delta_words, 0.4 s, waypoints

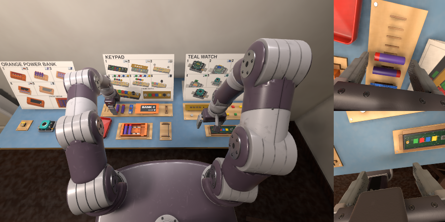R 210 653 339, 0 100 0, 100 0 6, 94. L -320 756 519, 0 100 0, -1 0 100, 82. Base. Camera 796, 0 84 54, 100 0 0

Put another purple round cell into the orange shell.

R right 0 L down 10 tipaway 0 B500500500
